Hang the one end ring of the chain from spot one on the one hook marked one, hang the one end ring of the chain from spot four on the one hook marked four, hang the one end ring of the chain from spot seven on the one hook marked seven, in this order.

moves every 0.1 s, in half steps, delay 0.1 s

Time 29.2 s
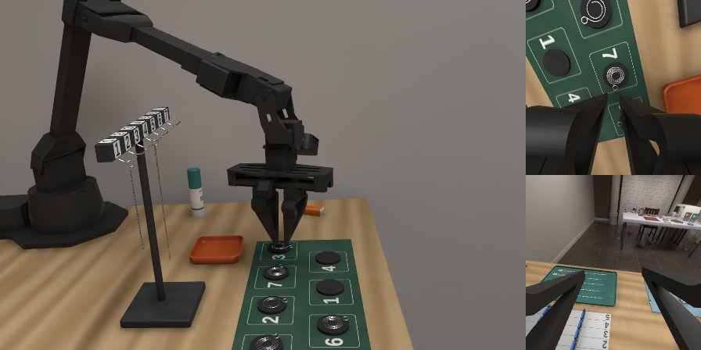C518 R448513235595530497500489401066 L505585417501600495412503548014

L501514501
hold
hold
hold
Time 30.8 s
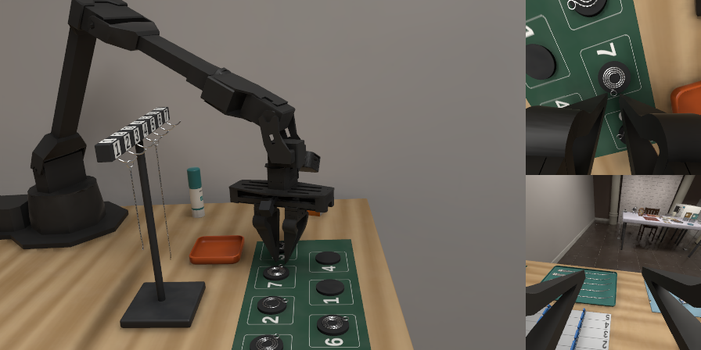C518 R448513235595530497500489401066 L505590417500600495413502549014

hold
L503500500499498501500
L503502500
L503504500497496500500
L506500500499496499500
L506500500
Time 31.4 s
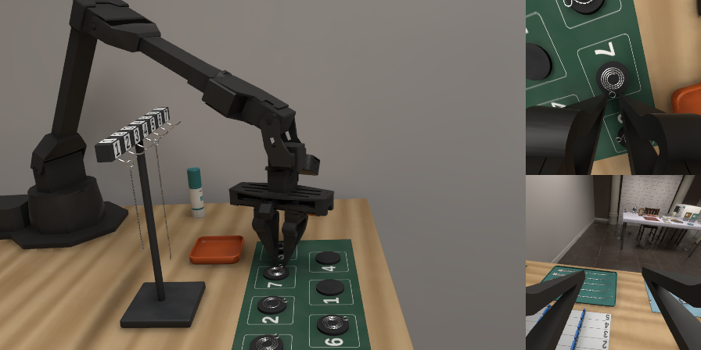C518 R448513235595530497500489401066 L504592417499600495412501548014

hold
hold
L503498500499500499487
L503498500500500500500
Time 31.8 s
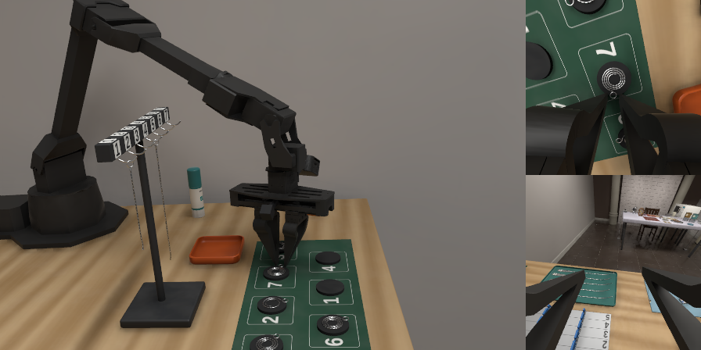C518 R448513235595530497500489401066 L505592417499600495412502548010

hold
hold
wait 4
L507468496497500494500
L509440495496502490500
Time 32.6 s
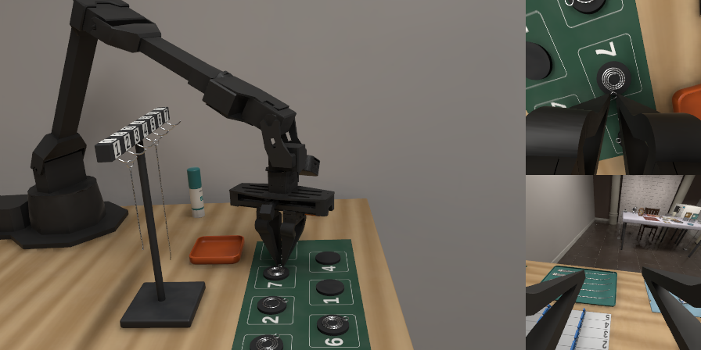C518 R448513235595530497500489401066 L504592417498600495412501548007

L506418495494504487500
L503396492491506481500
L502372485489510472500
L498360480485514465500
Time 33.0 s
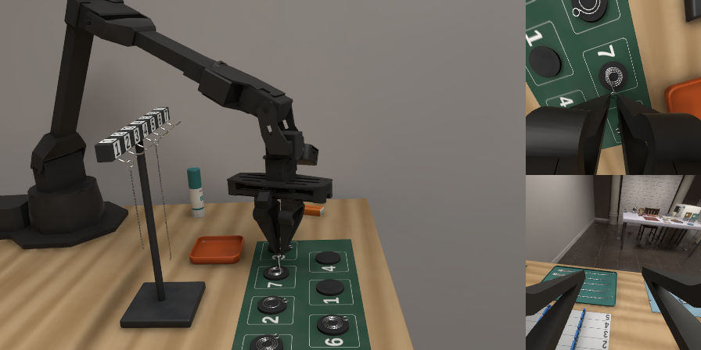C518 R448513235595530497500489401066 L504584417502600494413505549007

L495348480484518458500
L494338478483522454500
L494330481485524454500
L492324483488526457500
